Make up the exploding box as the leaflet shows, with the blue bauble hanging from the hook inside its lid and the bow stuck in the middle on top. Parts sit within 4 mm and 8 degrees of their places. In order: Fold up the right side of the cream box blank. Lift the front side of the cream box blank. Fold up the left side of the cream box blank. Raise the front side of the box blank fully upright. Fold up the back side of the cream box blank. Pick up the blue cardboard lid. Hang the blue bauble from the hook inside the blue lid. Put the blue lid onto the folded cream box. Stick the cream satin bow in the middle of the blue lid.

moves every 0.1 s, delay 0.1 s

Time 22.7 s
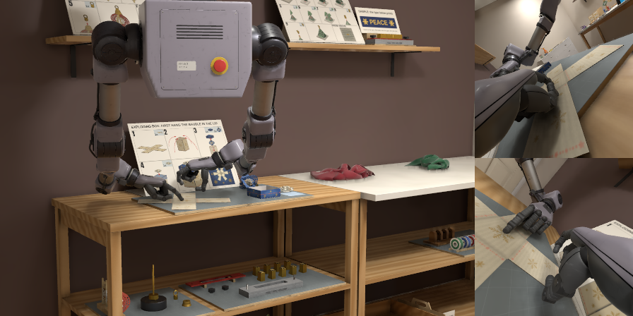C506 R457596871459591507409460490029t515516609i524577610m505543575r489540566l473538559e518540801 L437607843539592506409540486000t532422593i526390621m505460564r489462559l473464555e404544769

hold
Lt499507507
hold
Li499508503
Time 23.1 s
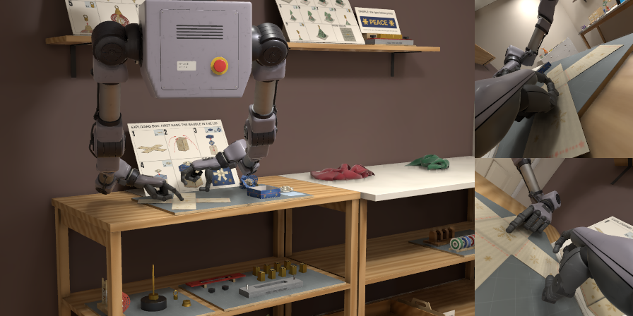C506 R459597872459591504409459491029t515516609i524577610m505543575r489540566l473538559e519539803 L437607843540592506409540486000t533421593i527389621m505460564r489462559l473464555e404544769

hold
R501501499 Li499509503
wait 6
R498505500498500493500 Lt500506507
R496509500497501486500
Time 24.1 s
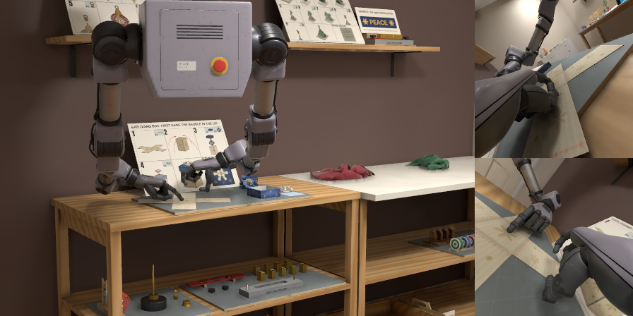C506 R460597871459591504409459491029t515516609i524577610m505543575r489540566l473538559e520539803 L437607843540592506409540486000t532421593i526390621m505460564r489462559l473464555e404544769

R495510501498501483500
R496511501498500483500
R496510502498500484500
R496509501499501485500 Li499510502
